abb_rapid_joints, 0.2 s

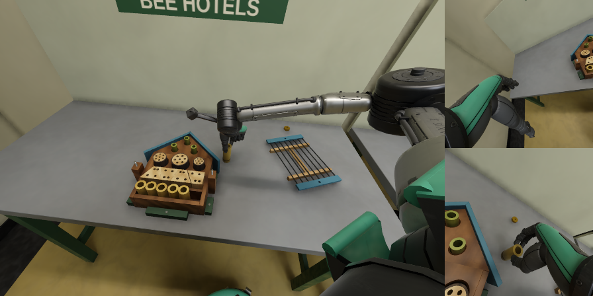R joints 97 60 -110 112 47 -81 106, 506 -291 76, 0 0 -100, 71 -70 0, 23, tips 15 29 124, 24 66 125, 6 67 125, -9 41 57, -21 41 52. L joints 107 85 -61 117 94 -91 24, 410 331 396, 0 0 -100, -99 16 0, 96, tips 15 12 123, 21 -106 124, 4 -106 125, -13 -107 122, -28 -104 102. Torso joints 273. Base. Head -28 39. Camera 116 -41 511, 62 -37 -69, -47 -88 4
T_ROB_R: MoveAbsJ [97.5,60.1,-109.6,112.0,47.1,-80.7,106.0], vmax, fine, tool0;
T_ROB_R: g_MoveTo 22.7;
T_ROB_R: Set_thumb [15.5,29.0,123.7];
T_ROB_R: Set_index [23.6,66.3,125.0];
T_ROB_R: Set_middle [6.0,67.0,124.7];
T_ROB_R: Set_ring [-9.5,41.3,57.4];
T_ROB_R: Set_little [-21.4,40.8,52.5];
T_ROB_L: MoveAbsJ [106.7,84.7,-61.3,117.0,94.3,-91.0,24.5], vmax, fine, tool0;
T_ROB_L: g_MoveTo 96.0;
T_ROB_L: Set_thumb [15.1,12.0,123.1];
T_ROB_L: Set_index [21.1,-105.7,124.2];
T_ROB_L: Set_middle [4.0,-106.2,125.3];
T_ROB_L: Set_ring [-12.5,-106.9,121.5];
T_ROB_L: Set_little [-28.1,-104.4,102.2];
Set_torso [273.0];
Set_base [0.0,0.0,0.0];
Set_head [-28.3,39.2];

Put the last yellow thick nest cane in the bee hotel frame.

T_ROB_R: MoveAbsJ [100.8,60.6,-110.3,113.1,49.3,-81.8,105.1], vmax, fine, tool0;
T_ROB_R: g_MoveTo 7.8;
T_ROB_R: Set_thumb [16.2,39.8,120.4];
T_ROB_R: Set_index [22.6,59.8,123.2];
T_ROB_R: Set_middle [6.0,61.4,122.7];
T_ROB_R: Set_ring [-10.5,42.2,55.6];
T_ROB_R: Set_little [-21.4,41.7,50.6];
T_ROB_L: MoveAbsJ [106.7,84.7,-61.2,117.0,94.3,-91.0,24.4], vmax, fine, tool0;
Set_base [0.0,-0.1,0.0];
Set_head [-28.2,39.1];
